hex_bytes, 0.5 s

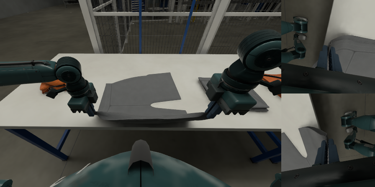R 228 297 206, -1 100 1, -1 1 -100, 5. L -207 382 269, 0 100 -1, 1 1 100, 6. Base. Head 0 45. Camera 1289, 0 71 71, 100 0 0

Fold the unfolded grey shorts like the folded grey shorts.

7DA52766F800800800FFF8198AA776800800800F77800800800800800
